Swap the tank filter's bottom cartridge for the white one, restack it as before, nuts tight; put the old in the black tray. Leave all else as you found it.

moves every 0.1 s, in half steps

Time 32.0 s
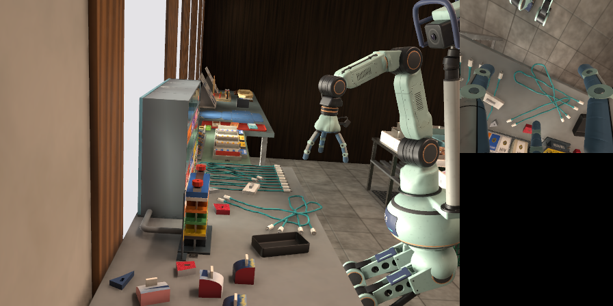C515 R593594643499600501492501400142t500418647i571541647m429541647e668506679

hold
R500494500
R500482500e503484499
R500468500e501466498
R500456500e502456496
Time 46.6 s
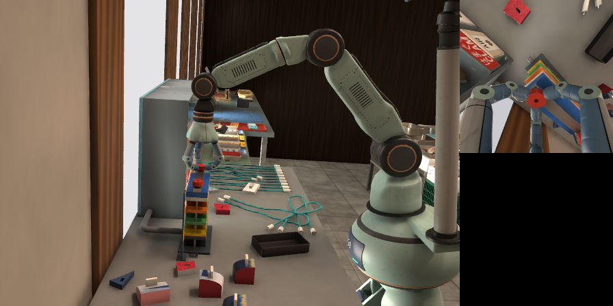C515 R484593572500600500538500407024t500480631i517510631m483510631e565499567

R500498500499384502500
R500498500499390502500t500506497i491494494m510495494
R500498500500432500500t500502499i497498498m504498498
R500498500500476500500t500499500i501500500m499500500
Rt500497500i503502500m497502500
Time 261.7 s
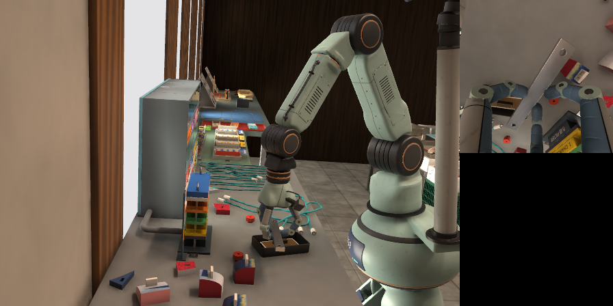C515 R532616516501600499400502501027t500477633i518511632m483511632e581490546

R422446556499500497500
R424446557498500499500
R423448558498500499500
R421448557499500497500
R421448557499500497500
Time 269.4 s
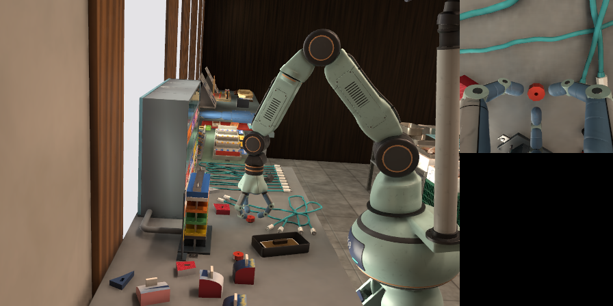C515 R526638592500600500528500404043t500470633i525515632m474515632e566500577

R500522500
R500512500
hold
hold
Rt500504500i495497500m505497500
Rt500510500i490494500m510494500
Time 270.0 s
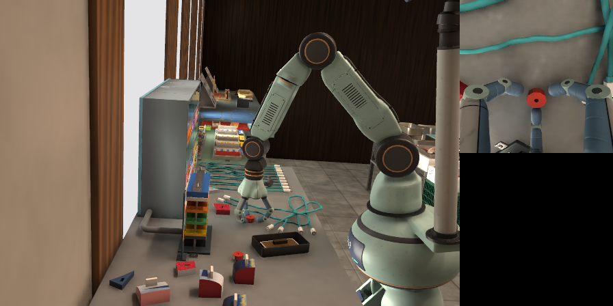C515 R526641592500600500528500404042t500471633i525514632m475514632e564501578

Rt500513500i490494500m510494500
Rt500508500i494497500m506497500
Rt500499499i499499498m501500498
Rt500499497i496498496m504498496
Rt500501497i494496495m506496495
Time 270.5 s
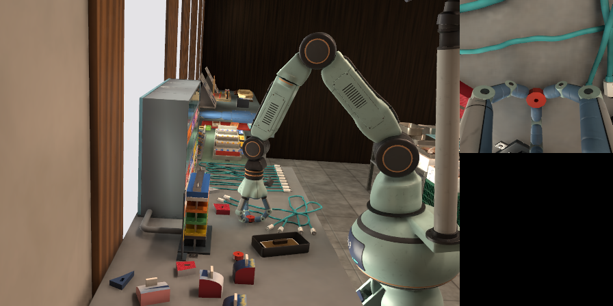C515 R526641592500600500528500404026t500478632i518510632m482511632e564501578

R500496500i495497497m505497497
R500492500t500505499i494497498m506497498
R500486500
R500482500
R500486500t500504498i494497497m506496497
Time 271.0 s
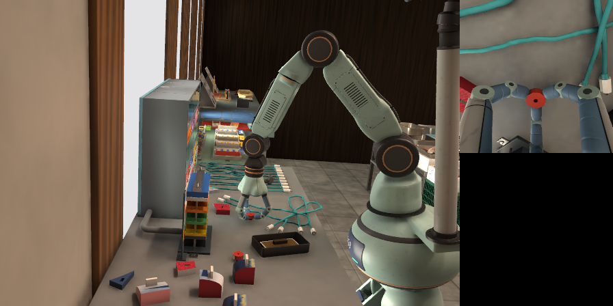C515 R526638592500600500528500404025t500479632i517510632m483510632e566500577

hold
hold
hold
R496480498t500507496i490494494m510494494
R488456496500496500500t500510494i486492490m514492490
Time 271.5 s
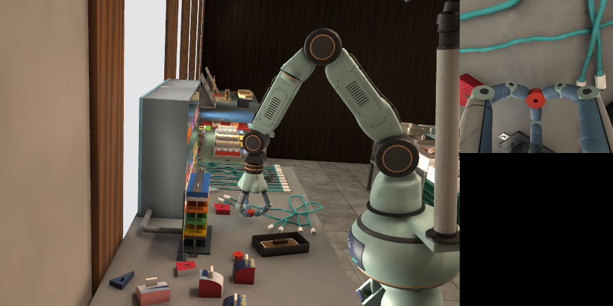C515 R525634591500600500528500404024t500479632i516509632m483510632e567498577

R474432488500486500500t500511494m515492490
R459418480500476500500
R444414474500468500500
R437416470498462499500
R435418469498460499500m514491490
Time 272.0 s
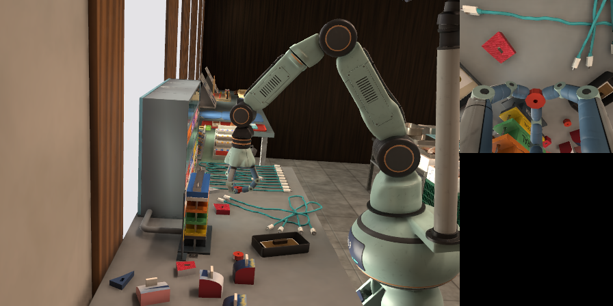C515 R512612585500600500553500415023t500479632i516509631m483510631e575492572

R433418468500456500500
R433420468500456500500
R435420469499460502500
R435422469497464501500
R433426468498466499500
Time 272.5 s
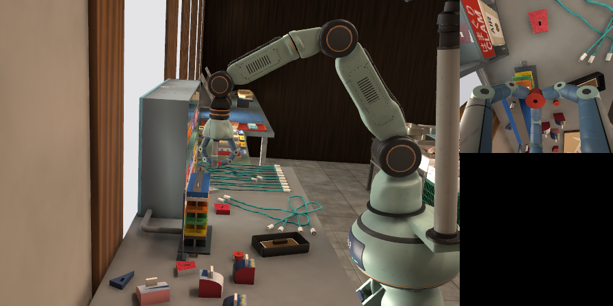C515 R494589577500600500581500441023t500479632i516509631m483509631e574492568

R437456470500476500500
R444486474499486502500
R466508484
R488518493
R498514499
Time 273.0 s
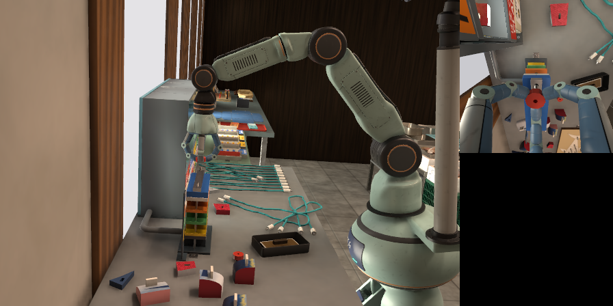C515 R484588572500600500586500449023t500479632i516509631m483509631e566498567

R500508500
hold
hold
hold
R502504501501500503500
R502508501502500505500t500510493i488492492
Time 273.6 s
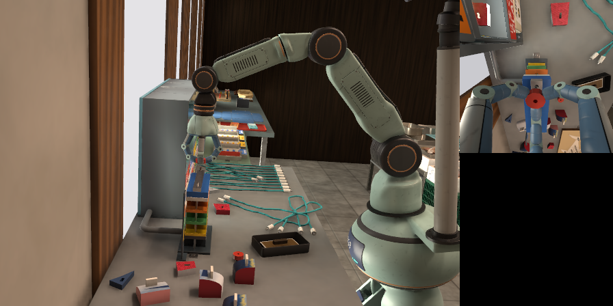C515 R484589572499600500586501449023t500479632i516509631m483509631e566498567

R502508501
R502510501
R500510500
R498508499
hold
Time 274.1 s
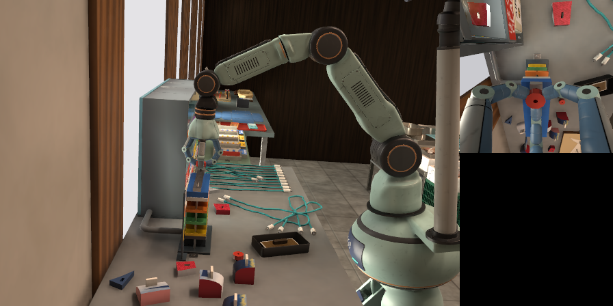C515 R484591572498600500586502449023t500479631i516509631m483509631e566498567

hold
hold
R502506501
R500512500500508500500
R500510500500548500500
R501504498500590500500
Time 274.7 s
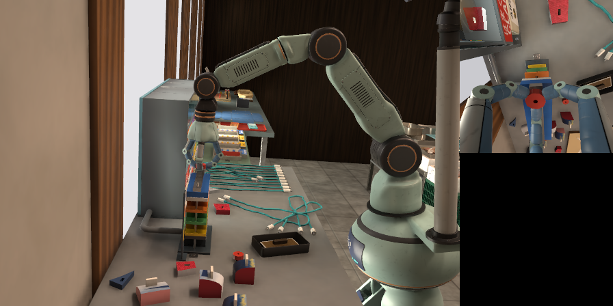C515 R484593572497600501577502437023t500479631i516509631m483510631e566498567

R500502500500610500500
R500502500501612498500t500510494m513490490
R500502500501614498500
R500502500501612498500
R500502500500614500500
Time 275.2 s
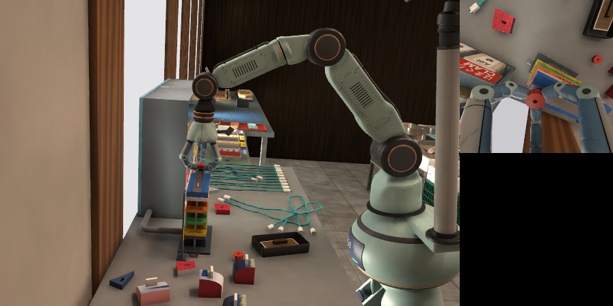C515 R484593572500600503483503401023t500479631i516509631m483509631e565499566

R500502500500614500500
R500502500501614498500
R499502502501614498500
R499502502500614500500
R500502500500616500500
